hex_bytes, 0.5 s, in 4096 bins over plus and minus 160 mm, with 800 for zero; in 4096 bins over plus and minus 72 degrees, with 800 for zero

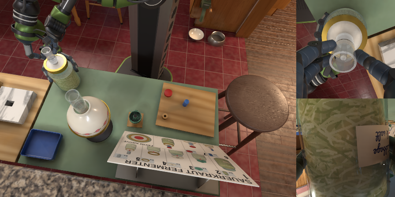R -349 693 430, 49 34 -80, 85 -1 52, 100, tips 0 -58 145, 12 59 147, -12 59 147. L -352 546 426, 1 100 2, -60 2 -80, 24, tips 0 20 144, 12 -21 145, -12 -21 146. Base. Camera 1534, 5 91 41, 100 -6 0

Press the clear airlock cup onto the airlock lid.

7FC80680180080080052980080080080080080080080080080C7F082682A80180CEE8800800800800800800800800800800800800
